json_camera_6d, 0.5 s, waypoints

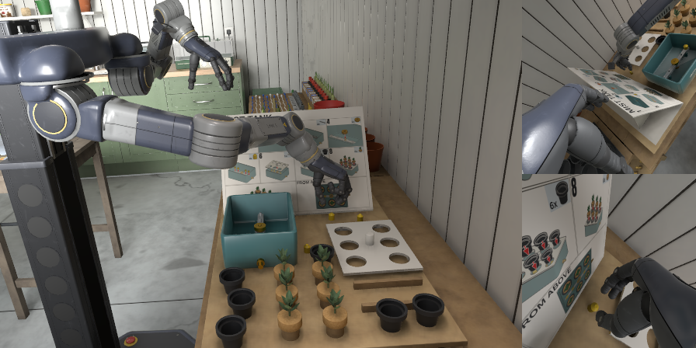R 187 68 1126, 6 93 36, 100 -8 5, 25, tips 15 27 124, 24 67 125, 7 67 125, -10 40 66, -21 39 59. L -154 -256 1221, 6 93 36, -91 -9 40, 96, tips 15 12 123, 21 -106 124, 4 -106 125, -13 -107 122, -28 -104 102. Base. Camera 560, -6 -93 -37
{"right": {"position": [0.187, 0.068, 1.126], "rotation": [-0.079, -0.356, 0.931, 0.995, -0.080, 0.054], "gripper": 0.025, "thumb": [0.015, 0.027, 0.124], "index": [0.024, 0.067, 0.125], "middle": [0.007, 0.067, 0.125], "ring": [-0.010, 0.040, 0.066], "little": [-0.021, 0.039, 0.059]}, "left": {"position": [-0.154, -0.256, 1.221], "rotation": [-0.402, 0.357, -0.843, -0.913, -0.093, 0.396], "gripper": 0.096, "thumb": [0.015, 0.012, 0.123], "index": [0.021, -0.106, 0.124], "middle": [0.004, -0.106, 0.125], "ring": [-0.013, -0.107, 0.122], "little": [-0.028, -0.104, 0.102]}, "base": [0.000, 0.000, 0.000]}

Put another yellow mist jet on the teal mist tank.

{"right": {"position": [0.190, 0.089, 1.132], "rotation": [-0.079, -0.361, 0.929, 0.995, -0.090, 0.050], "gripper": 0.025, "thumb": [0.015, 0.027, 0.124], "index": [0.024, 0.066, 0.125], "middle": [0.007, 0.067, 0.125], "ring": [-0.010, 0.040, 0.066], "little": [-0.021, 0.039, 0.059]}, "left": {"position": [-0.154, -0.256, 1.221], "rotation": [-0.402, 0.358, -0.843, -0.913, -0.095, 0.396], "gripper": 0.096, "thumb": [0.015, 0.012, 0.123], "index": [0.021, -0.106, 0.124], "middle": [0.004, -0.106, 0.125], "ring": [-0.013, -0.107, 0.122], "little": [-0.028, -0.104, 0.102]}, "base": [0.000, 0.000, 0.000]}
